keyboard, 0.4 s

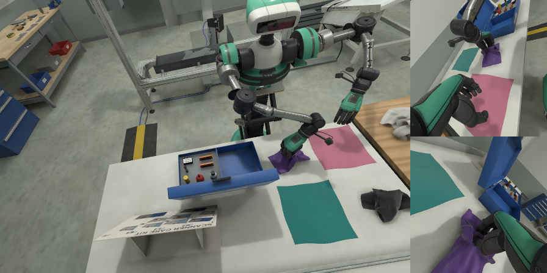R 314 877 513, 0 100 0, -92 0 -39, 0, tips 15 42 122, 21 56 125, 4 56 124, -12 53 122, -28 54 109. L 577 792 668, 0 100 0, 61 0 79, 44, tips 15 -17 124, 21 -76 125, 4 -76 125, -12 -77 122, -28 -79 109. Base. Camera 1781, -11 78 61, 99 14 0

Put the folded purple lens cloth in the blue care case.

R> a12 r50 k1 e1
